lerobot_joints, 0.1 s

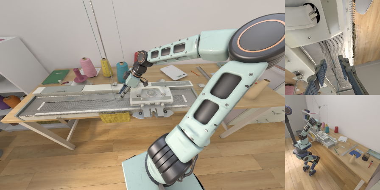R joints 78 38 86 121 -9 43 -64, 449 78 80, 17 53 -83, -96 29 0, 37. Torso joints 249. Base. Camera -5 106 526, 64 -25 -72, -36 -93 0
{"j1.pos": 78.2, "j2.pos": 38.1, "j3.pos": 86.2, "j4.pos": 121.3, "j5.pos": -9.4, "j6.pos": 42.8, "j7.pos": -64.3, "grip.pos": 26, "t1.pos": 249.0, "forward.pos": 0.0, "left.pos": 0.0, "turn_left.pos": 0.0}

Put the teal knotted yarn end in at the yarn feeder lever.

{"j1.pos": 78.0, "j2.pos": 38.1, "j3.pos": 86.2, "j4.pos": 121.3, "j5.pos": -9.4, "j6.pos": 42.7, "j7.pos": -64.2, "grip.pos": 14, "t1.pos": 249.0, "forward.pos": 0.0, "left.pos": 0.0, "turn_left.pos": 0.0}
